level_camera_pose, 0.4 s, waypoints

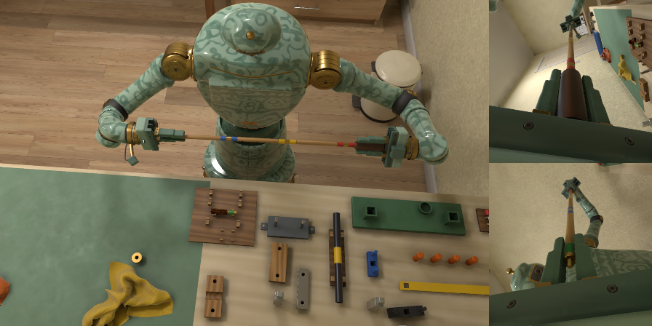R -183 1043 635, 100 -1 -6, 1 100 -2, 12. L 342 1037 600, -100 1 6, -3 82 -58, 25. Base. Camera 1295, 0 89 46, 100 0 0
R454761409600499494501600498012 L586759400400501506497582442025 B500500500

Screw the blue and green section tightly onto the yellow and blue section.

R454761409600499495505559580000 L585759400400500506494501400000
